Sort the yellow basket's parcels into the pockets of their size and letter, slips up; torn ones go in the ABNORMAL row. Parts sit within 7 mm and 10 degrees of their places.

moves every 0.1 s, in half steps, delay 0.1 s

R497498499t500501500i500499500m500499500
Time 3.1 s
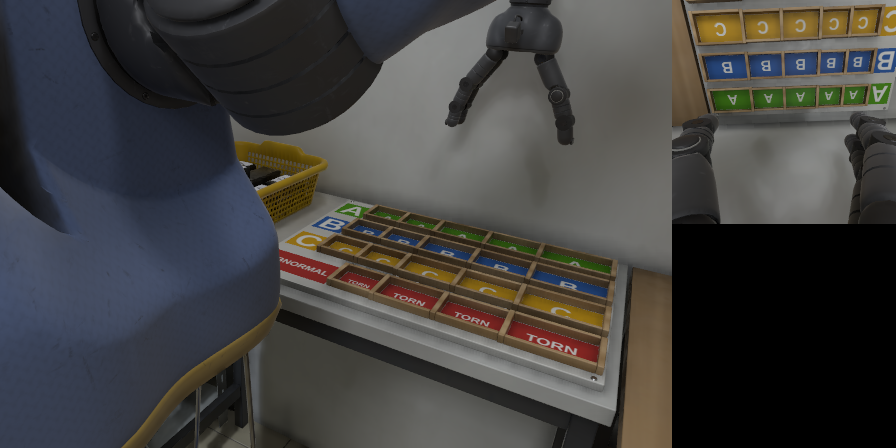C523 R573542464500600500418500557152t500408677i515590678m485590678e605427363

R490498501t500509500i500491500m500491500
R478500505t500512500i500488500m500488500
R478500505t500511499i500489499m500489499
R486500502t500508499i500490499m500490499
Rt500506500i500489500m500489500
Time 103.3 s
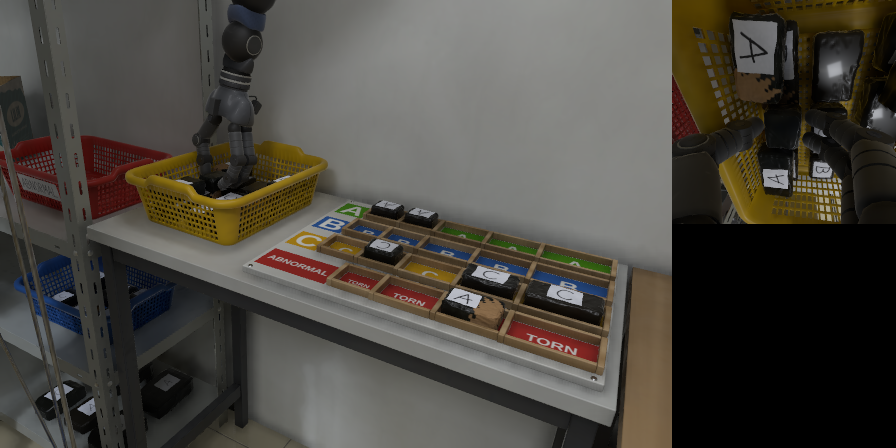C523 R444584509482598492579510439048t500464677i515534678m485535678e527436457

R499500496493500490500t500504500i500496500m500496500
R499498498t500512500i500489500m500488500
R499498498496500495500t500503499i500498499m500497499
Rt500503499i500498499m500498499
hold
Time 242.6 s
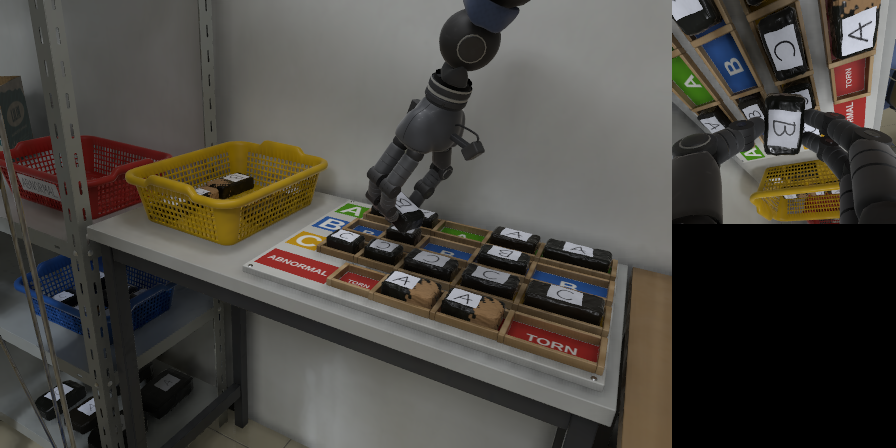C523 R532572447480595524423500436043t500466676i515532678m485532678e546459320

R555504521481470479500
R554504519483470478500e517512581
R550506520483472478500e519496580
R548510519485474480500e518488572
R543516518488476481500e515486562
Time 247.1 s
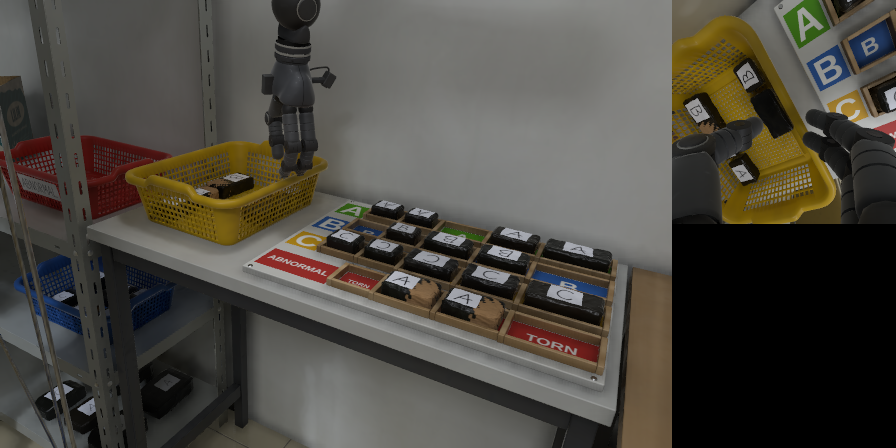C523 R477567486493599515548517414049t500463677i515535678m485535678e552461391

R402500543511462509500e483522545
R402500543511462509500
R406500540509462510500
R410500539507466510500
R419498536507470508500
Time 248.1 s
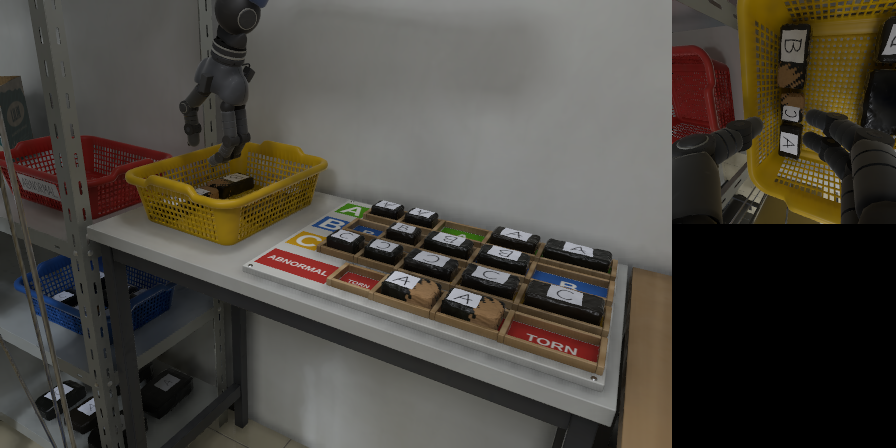C523 R441568503473595518580533450049t500463677i515535678m485535678e542472414

R497498499
R497500499
R496516499
R496536499
R493562498
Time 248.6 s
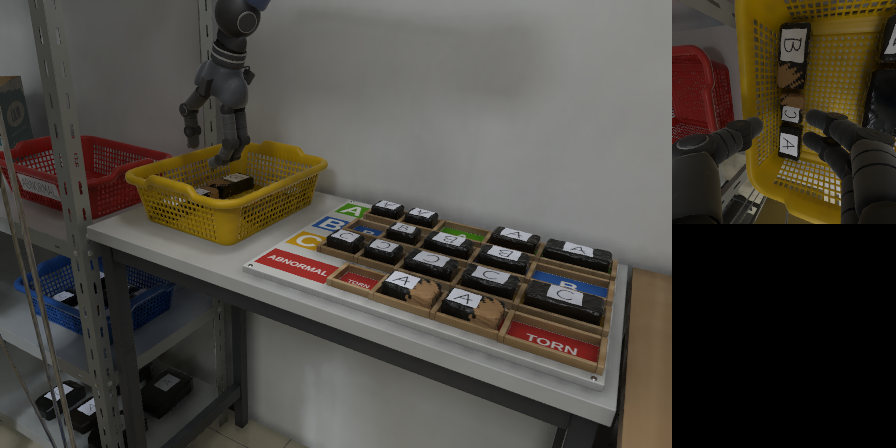C523 R440571503472594518580533450049t500463677i515535678m485535678e542472414

R493578498
R491574499
R494558500e488528495
R496542499
R497530499499502498500
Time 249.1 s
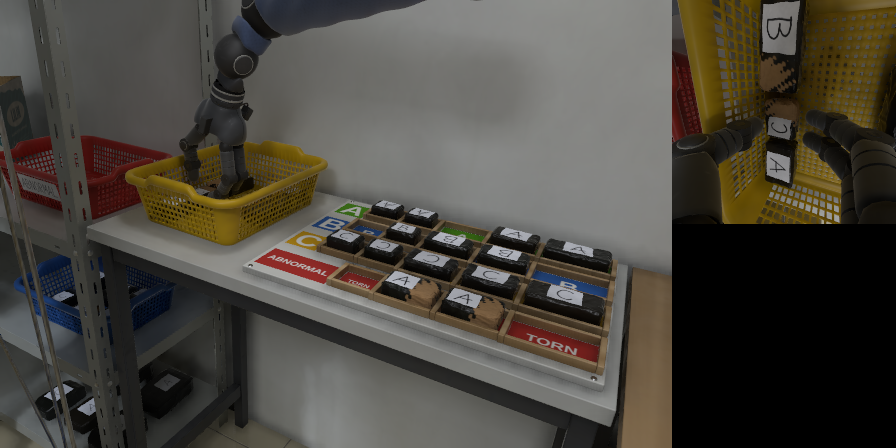C523 R440588503472594518580533450049t500463677i515535678m485535678e538482413

R501514496498502494500
R503500497495500491500
R508494493491500486500t500501500
R510492493488500481500
R510492491487500479500t500502500
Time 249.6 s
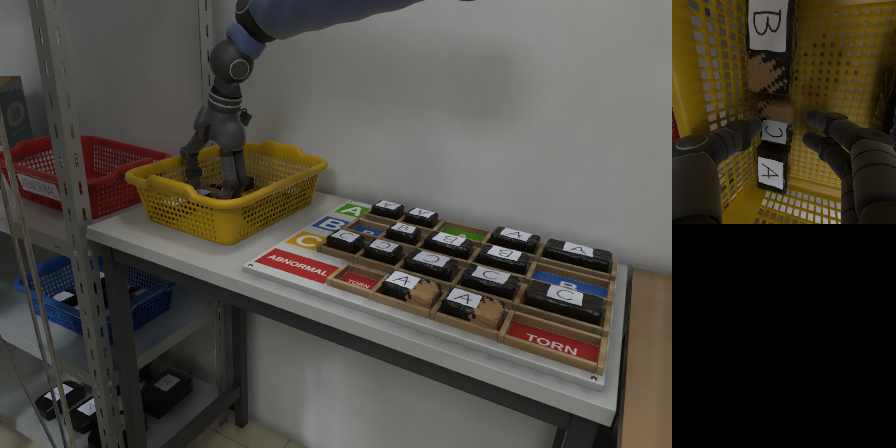C523 R441590502479597514581525448050t500462677i515535678m485535678e537482417

R512490490487500479500
R512490490487500479500t500503500e481458573
R512490492487500479500e480442584
R508490493488500483500e482444575
R503494495492500488500e484460555
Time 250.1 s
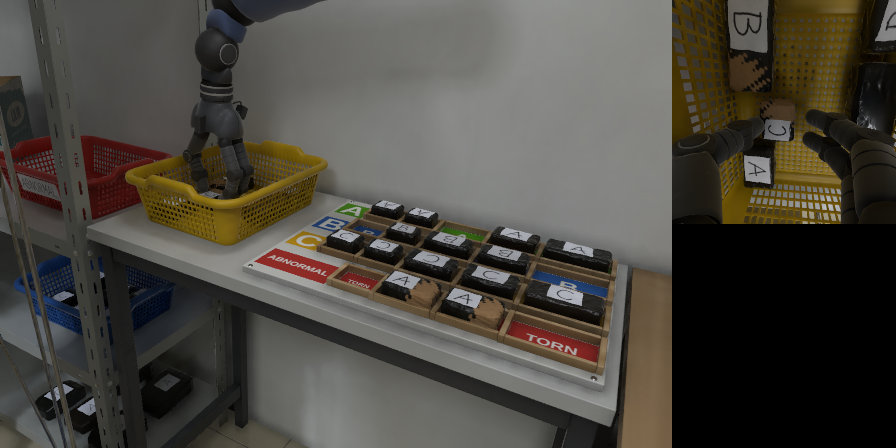C523 R445588499496600504584506446048t500464677i515535678m485535678e533473433

R492498502496500493500e484472543
R485504507497500497500e485484532
R485512507t500499500e488496521
R493516504t500505500i500495500m500495500
Rt500511500i500488500m500488500
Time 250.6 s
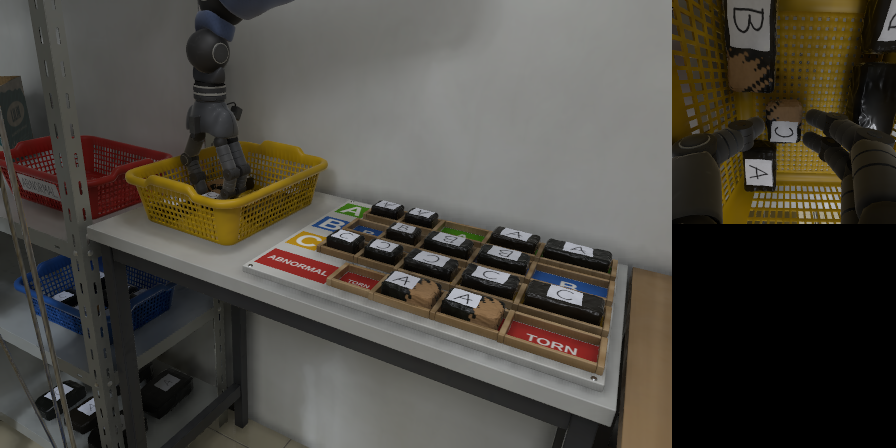C523 R443590500500600501584501446047t500465677i515535678m485535678e529467444

R497504499t500504499i500497499m500497499
Rt500505498i500498499m500496498
Rt500507497i500496498m500495498
hold
Rt500508498i500494499m500493499
R498494501
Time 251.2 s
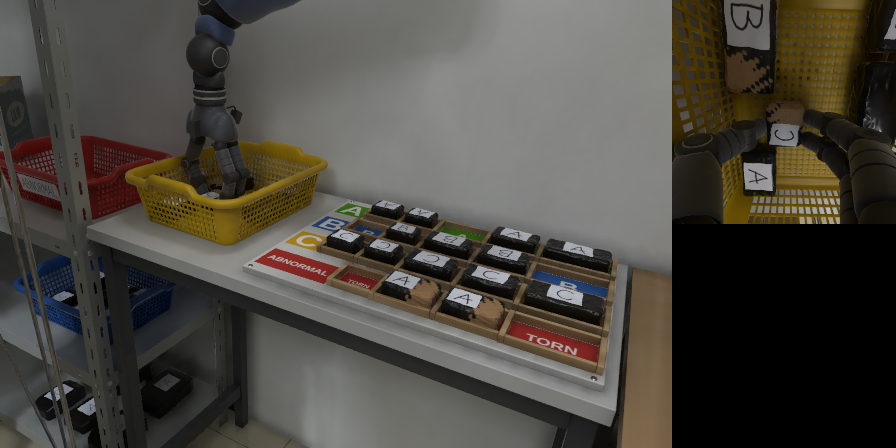C523 R443591500500600501584500446040t500469676i515531678m485532678e528468444

R498480501
R497462499
R497436499500504500500
R497416499500510500500e516448503
R503408495500522500500e519414513
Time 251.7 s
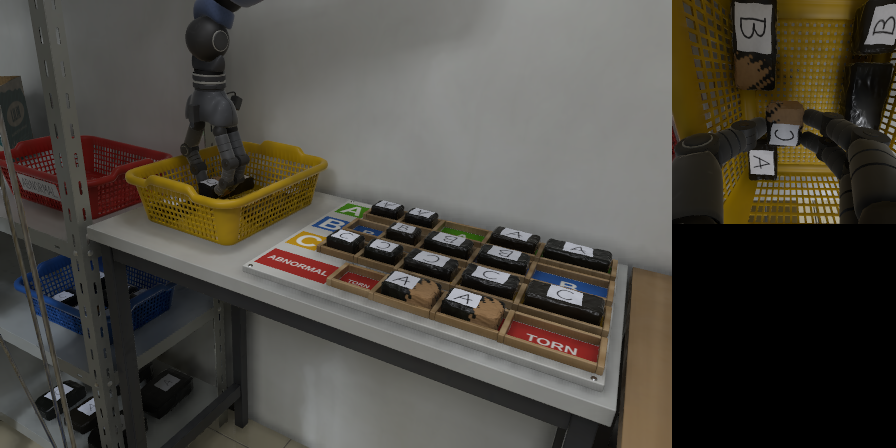C523 R443582500500600501583501444040t500469676i515531678m485532678e530464445

R508414487500530500500e521412506
R523430474498536501500e530412488
R539452456498538501500e532412475
R553472441498538501500e541418456
R559486433498538501500e546452433
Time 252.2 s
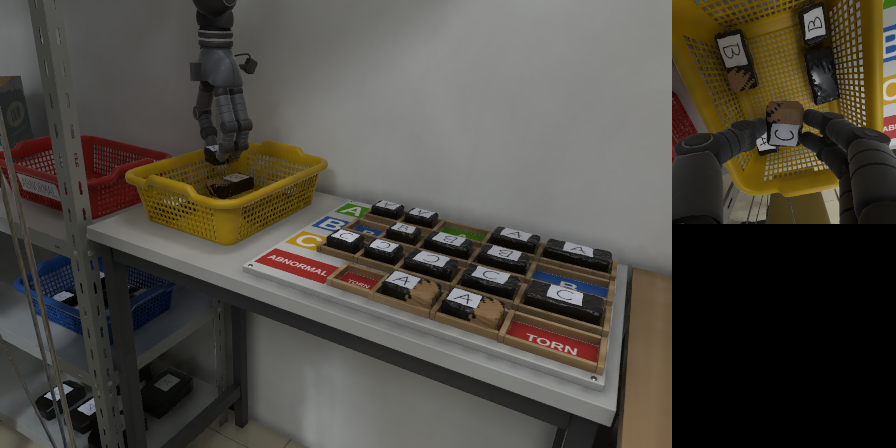C523 R450565493500600502564501423039t500469676i515531678m485532678e536442444

R563496428498538501500e555484407
R566500425500538500500e553498395
R566500425500536500500
R566500425497536499500
R565500425497536499500
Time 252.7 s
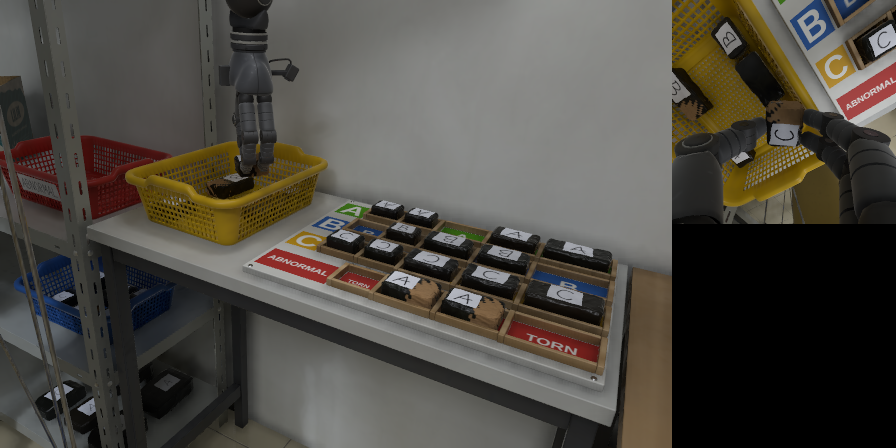C523 R467564474500600501534501406039t500469676i515531678m485532678e549435421

R565500425498538501500
R566502425500538500500e532492375
R566504425499538498500e527496374
R565508427499536498500e519512368
R565514427497536499500e516518363
